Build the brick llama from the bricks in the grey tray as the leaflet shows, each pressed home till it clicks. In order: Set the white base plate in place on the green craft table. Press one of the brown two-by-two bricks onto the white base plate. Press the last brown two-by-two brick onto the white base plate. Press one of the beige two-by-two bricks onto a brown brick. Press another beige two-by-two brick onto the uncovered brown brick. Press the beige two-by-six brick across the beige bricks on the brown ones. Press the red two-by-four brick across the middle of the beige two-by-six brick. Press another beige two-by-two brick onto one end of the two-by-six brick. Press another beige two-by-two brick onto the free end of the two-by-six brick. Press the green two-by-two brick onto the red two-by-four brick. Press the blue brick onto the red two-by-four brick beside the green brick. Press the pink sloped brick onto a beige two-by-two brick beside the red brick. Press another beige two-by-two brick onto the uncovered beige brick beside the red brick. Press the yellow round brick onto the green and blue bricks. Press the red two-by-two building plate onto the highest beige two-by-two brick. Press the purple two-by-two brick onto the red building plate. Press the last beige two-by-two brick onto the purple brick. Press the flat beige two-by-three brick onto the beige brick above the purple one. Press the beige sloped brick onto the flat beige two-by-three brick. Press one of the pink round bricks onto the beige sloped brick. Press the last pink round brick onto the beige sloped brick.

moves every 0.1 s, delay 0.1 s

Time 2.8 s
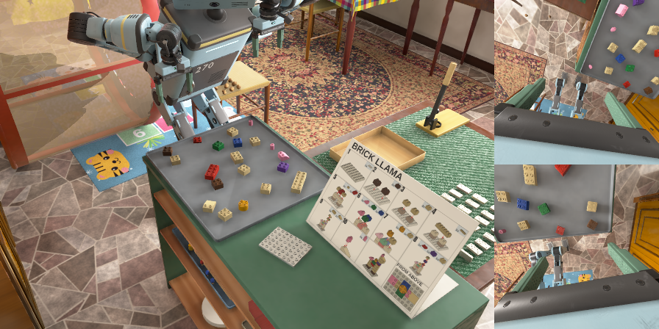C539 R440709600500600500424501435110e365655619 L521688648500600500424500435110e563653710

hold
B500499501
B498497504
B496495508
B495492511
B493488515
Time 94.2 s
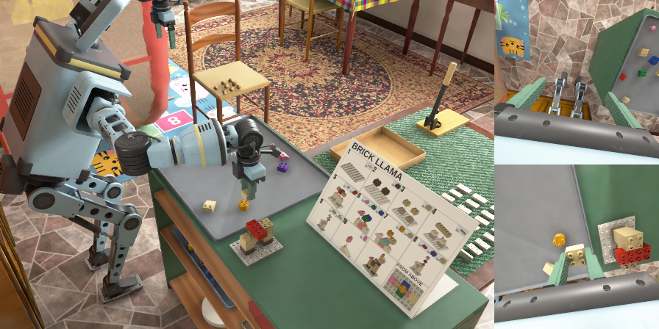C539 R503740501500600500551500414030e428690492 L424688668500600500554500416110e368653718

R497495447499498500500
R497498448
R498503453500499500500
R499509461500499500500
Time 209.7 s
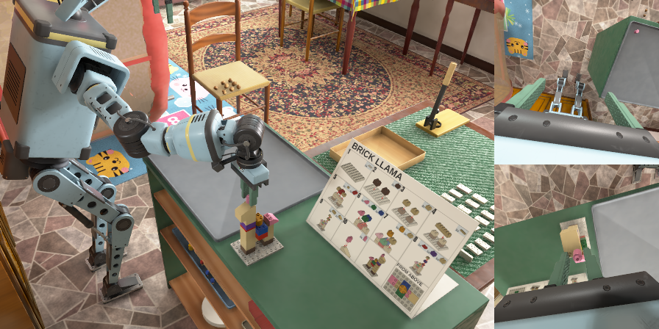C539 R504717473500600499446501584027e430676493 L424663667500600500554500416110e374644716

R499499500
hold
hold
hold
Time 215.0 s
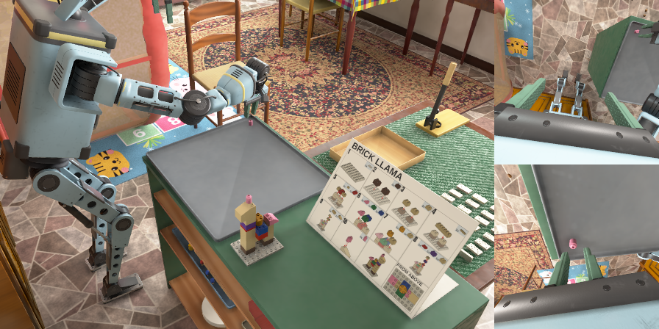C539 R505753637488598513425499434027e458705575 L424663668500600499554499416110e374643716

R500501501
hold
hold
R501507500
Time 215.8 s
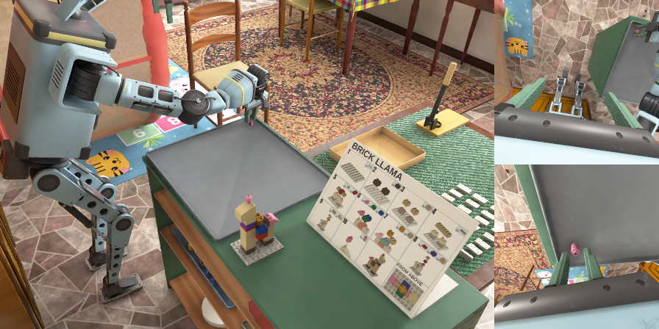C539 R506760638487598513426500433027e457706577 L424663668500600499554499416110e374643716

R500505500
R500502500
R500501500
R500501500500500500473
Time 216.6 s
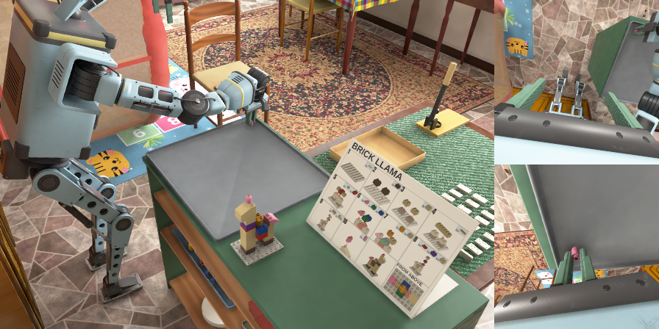C539 R506762638488598513426500433014e456707578 L424663668500600499554499416110e374643716

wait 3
R500489500
R500478498500499500500
R500473489500494500500
R500474478500488500500
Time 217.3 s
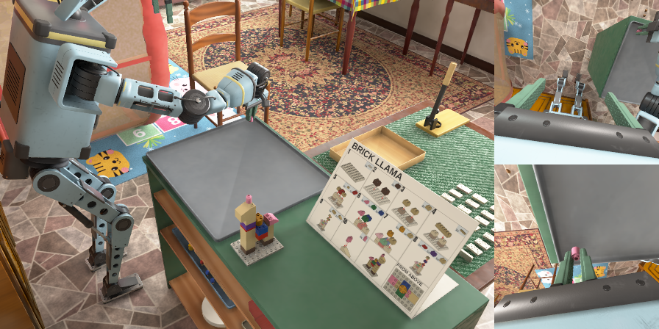C539 R506754636487598513428500430014e457705575 L424663668500600499554499416110e374643716

R500478470500483500500
R499483465500482500500
R499487463500481500500
R500489462500481500500
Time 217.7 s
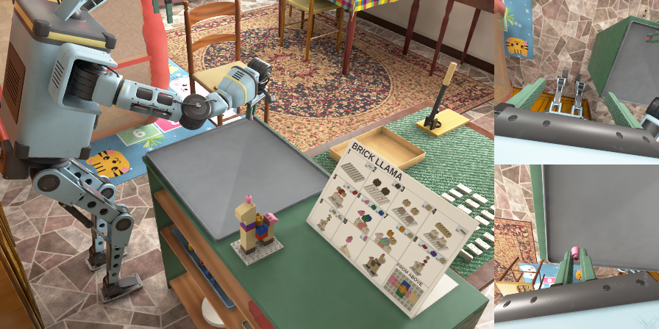C539 R505747624485598510446500416014e459704566 L424663668500600499554499416110e374643716

R500490462500481501500
R500490462500482501500e502491471
R500490463500482500500e502486469
R500489463500481500500e501485469
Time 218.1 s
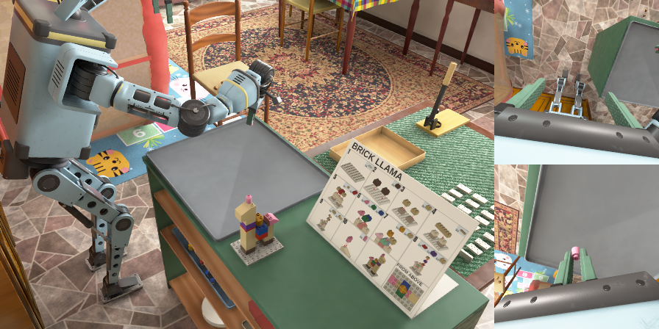C539 R505742605482598505476500403014e460700550 L424663668500600499554499416110e374643716

R500489462500481500500e500483470
R500490462499481500500e498484471
R501489463500482500500
R500490463500482501500
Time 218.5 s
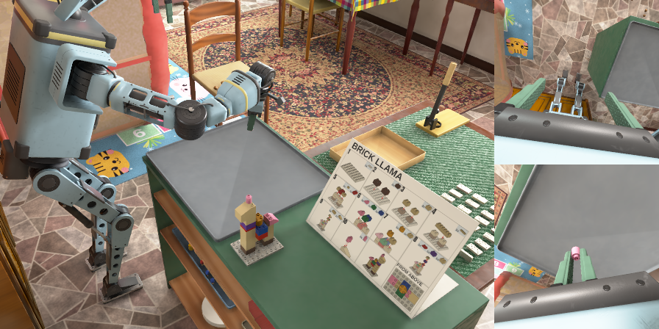C539 R505737588482598500504500400014e459694537 L424663668500600499554499416110e374643716

R501489462500481500500e495485475
R500490462500481500500e494483474
R500489462500482500500
R500490462499481500500
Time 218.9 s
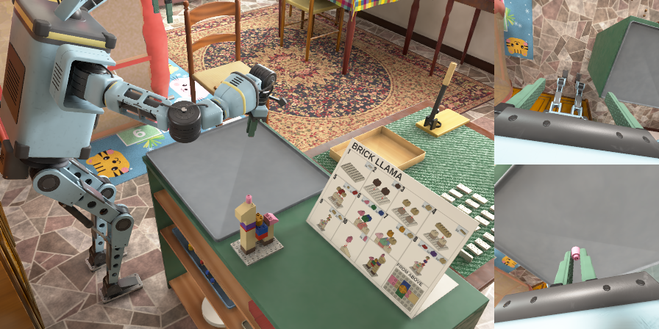C539 R505733571482598495532501405014e456688526 L424663668500600499554499416110e374643716

R501489463499481500500
R501490462500481500500
R501489462500481500500
R501490462499482500500
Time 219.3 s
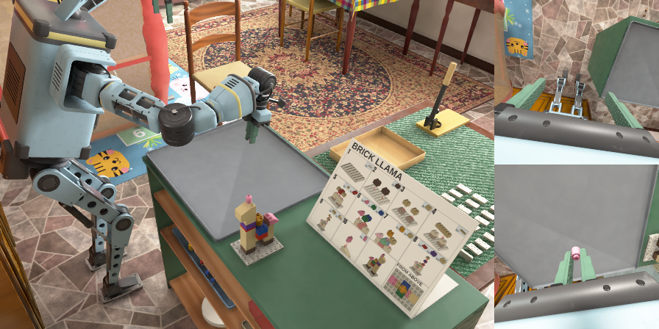C539 R505728555485598489558500419014e451684516 L424663668500600499554499416110e374643716

R501490463499482500500
R501490463500481500500
R501489463500481500500
R501489463500481500500
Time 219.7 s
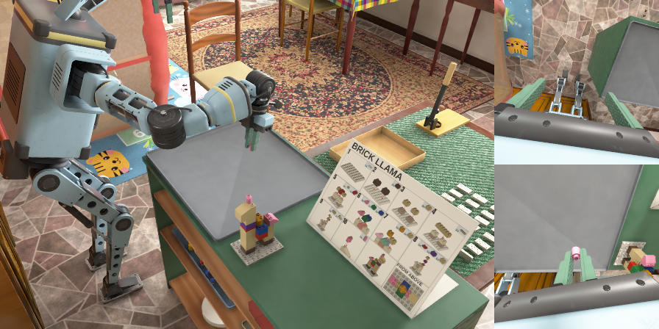C539 R505723538488598485579500438014e446680508 L424663668500600499554499416110e374643716

R502490463500481500500
R502490462499481500500
R501489463499482500500
R501489463500482500500
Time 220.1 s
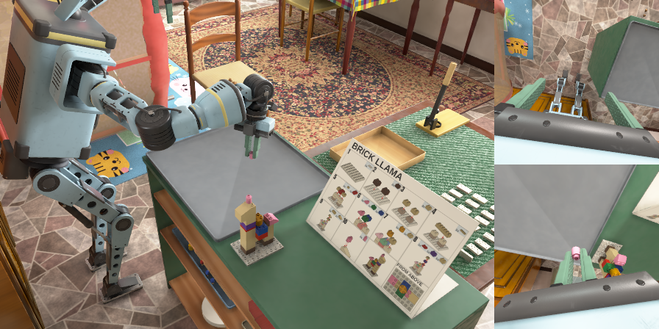C539 R506719524492598482592500460014e441677503 L424663668500600499554499416110e374643716

R501490463500481500500
R501490463500481500500
R502489463499481500500
R502489463499481500500
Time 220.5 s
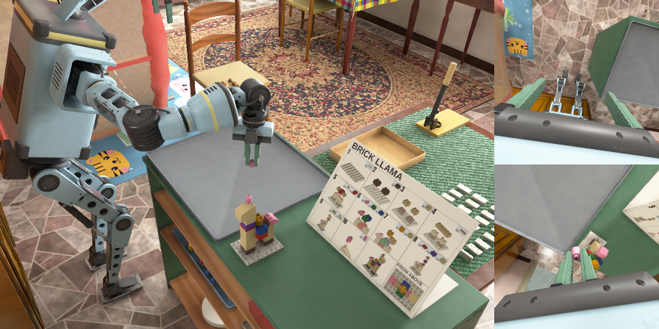C539 R506714505498598481600501490014e434672496 L424663668500600499554499416110e374643716

R501490463500481500500
R501490463500481500500
R501490463500481499500
R502490463500481499500
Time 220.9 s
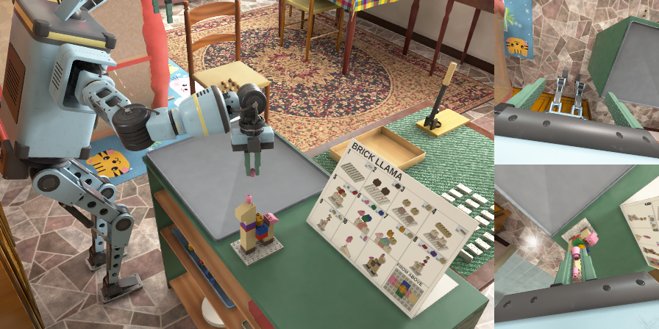C539 R506710491502598481599501516014e430670493 L424663668500600499554499416110e374643716

R502492463499481500500
R502495464499481500500
R502502465500482500500
R501509470500484500500
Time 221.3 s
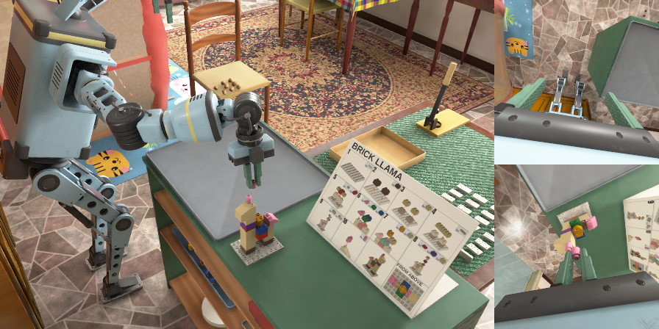C539 R507707474508598482590501543014e427668491 L424663668500600499554499416110e374643716

R501515482499490500500
R500517493500496500500
R500511499500499500500
hold
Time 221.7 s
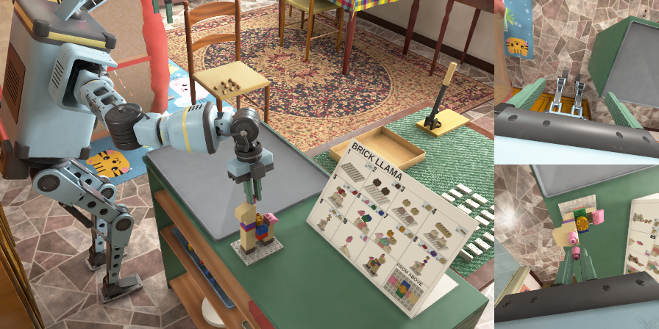C539 R507713467510598483584501554014e426668491 L424663668500600499554499416110e374643716

R500500500
hold
hold
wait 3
R498503503
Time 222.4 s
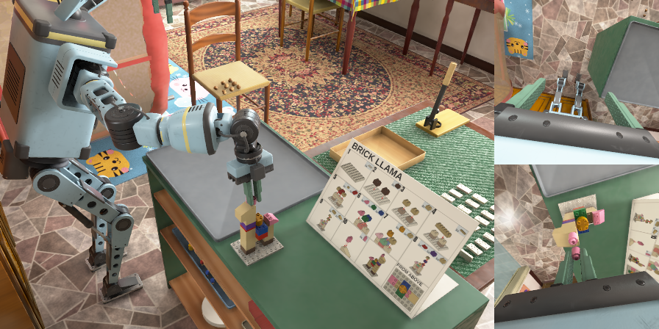C539 R507714467510598483584501554014e426668491 L424663668500600499554499416110e374643716

R497505505
R497505504
R499504501
R500503500
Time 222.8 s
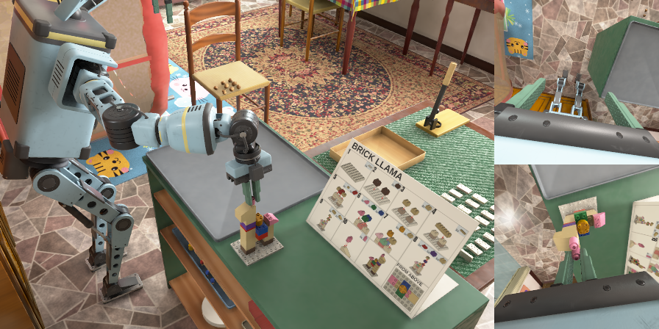C539 R506715469510598483584501554014e424667490 L424663668500600499554499416110e374643716

R500504500
R501510500
R501514499
R501513499500500500500
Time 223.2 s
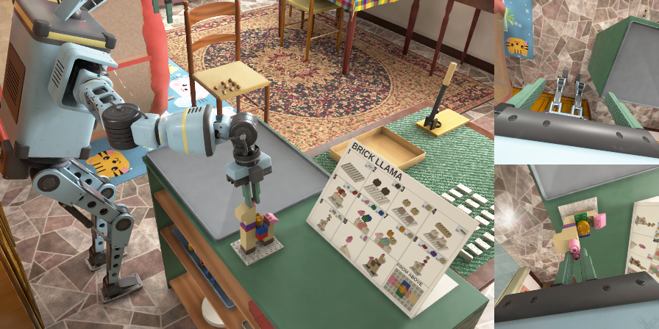C539 R506717469510598483584500554014e424667490 L424663668500600499554499416110e374643716

hold
hold
hold
R501507500
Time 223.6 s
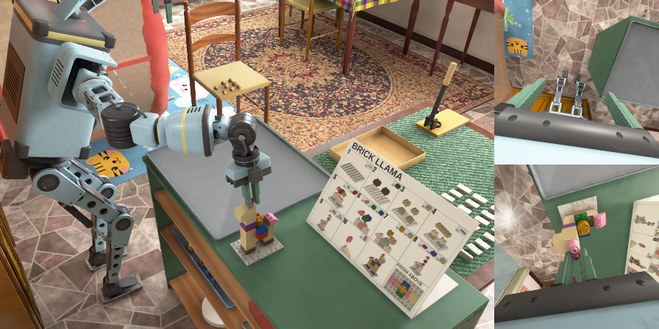C539 R506717469511598483585500553014e424667489 L423663668500600499554499416110e374643716

R501501501500500501513
R500500501
hold
R499498500
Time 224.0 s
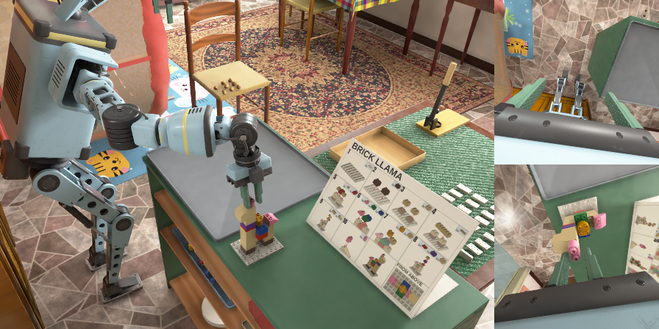C539 R506717469510598483584501554027e424667489 L424663667500600500554500416110e374643716

R500497500
R501490500
R501480500500500500540
R500469500500500500540
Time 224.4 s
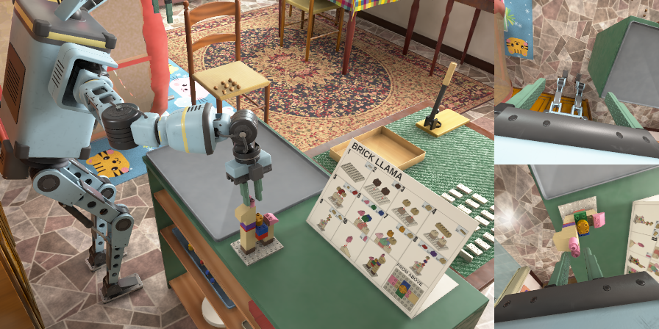C539 R506712469510598483585500553028e425667490 L424663667500600500554499416110e374643716

R499461500500499500540
R500459499500500500537
R500461499
R499471500
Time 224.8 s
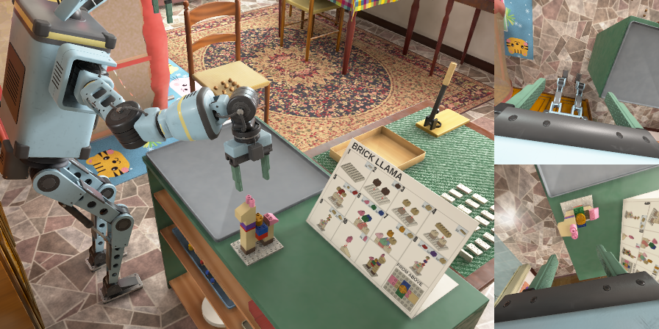C539 R506695469511598483584500554080e430668493 L424663668500600500554499416110e374643716

R499480500
R500489500
hold
hold
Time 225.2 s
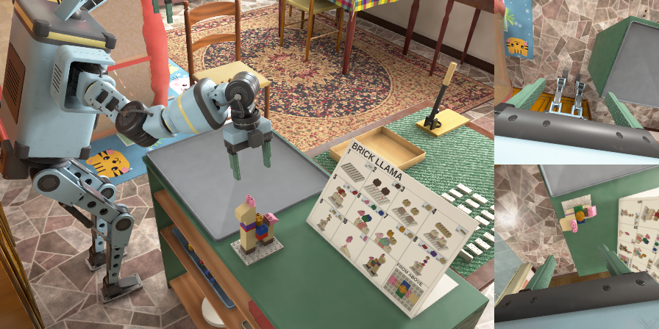C539 R506689469511598483584500554080e433669495 L424663668500600499554499416110e374643716

hold
hold
hold
hold
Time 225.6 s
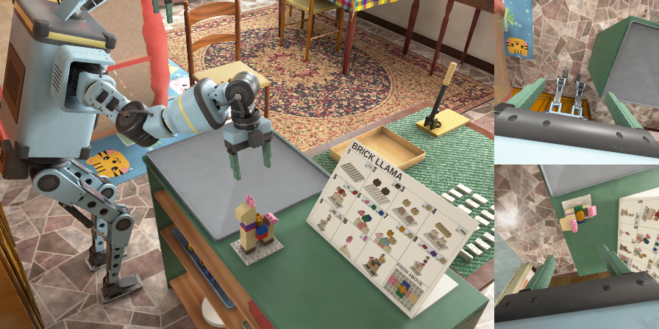C539 R506689469510598483584500554080e433669495 L424663668500600499554499416110e374643716

hold
hold
hold
hold
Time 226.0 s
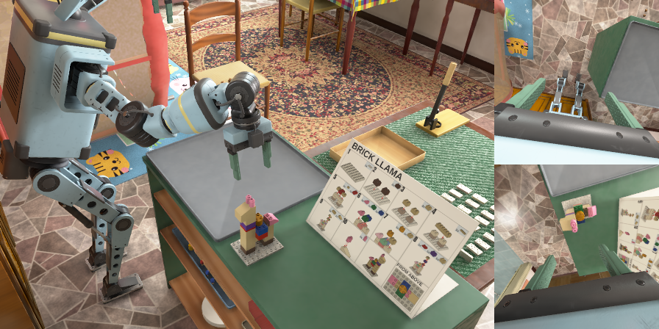C539 R506689469510598483584500554080e433669495 L424663668500600499554499416110e374643716

done
